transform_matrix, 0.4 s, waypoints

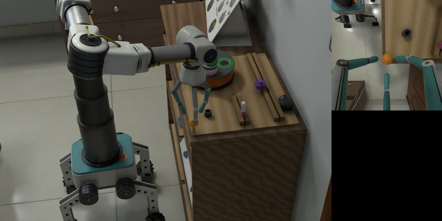R 357 -438 97, 0 0 -100, 83 -55 0, 51, tips 0 -32 199, 28 16 199, -27 16 199. Base. Camera 113 -1674 1174, 9 76 -64, 99 -16 -5
matrix: 0.551 0.835 -0.001 0.357 0.835 -0.551 -0.001 -0.438 -0.001 0.000 -1.000 0.097; gripper: 0.051; thumb: 0.000 -0.032 0.199; index: 0.028 0.016 0.199; middle: -0.027 0.016 0.199
base: 0.000 0.000 0.000

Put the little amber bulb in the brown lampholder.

matrix: 0.551 0.834 0.001 0.359 0.834 -0.551 -0.002 -0.436 -0.001 0.002 -1.000 0.060; gripper: 0.050; thumb: 0.000 -0.031 0.199
